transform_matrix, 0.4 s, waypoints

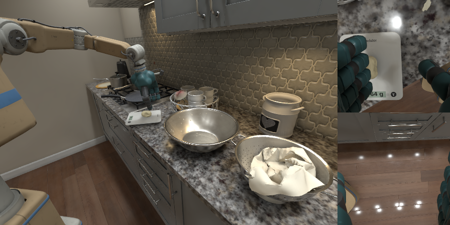R 648 -250 198, 39 23 -89, 65 -76 9, 156, tips 0 -96 181, 43 93 184, 14 93 184, -14 93 184, -43 93 184. L 366 591 150, 13 8 -99, 16 -98 -6, 79, tips 0 54 180, 43 -51 184, 14 -51 184, -14 -51 184, -43 -51 184. Camera 633 -219 479, -18 88 -44, 98 16 -8
right matrix: 0.654 0.648 0.390 0.648 0.614 -0.756 0.226 -0.250 0.441 0.092 -0.893 0.198; gripper: 0.156; thumb: 0.000 -0.096 0.181; index: 0.043 0.093 0.184; middle: 0.014 0.093 0.184; ring: -0.014 0.093 0.184; little: -0.043 0.093 0.184
left matrix: 0.978 0.164 0.125 0.366 0.155 -0.984 0.083 0.591 0.137 -0.062 -0.989 0.150; gripper: 0.079; thumb: 0.000 0.054 0.180; index: 0.043 -0.051 0.184; middle: 0.014 -0.051 0.184; ring: -0.014 -0.051 0.184; little: -0.043 -0.051 0.184

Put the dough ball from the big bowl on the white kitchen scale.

right matrix: 0.654 0.648 0.391 0.647 0.614 -0.756 0.227 -0.250 0.443 0.092 -0.892 0.198
left matrix: 0.963 0.114 0.242 0.408 0.074 -0.983 0.167 0.538 0.257 -0.143 -0.956 0.166; gripper: 0.080; thumb: 0.000 0.055 0.180
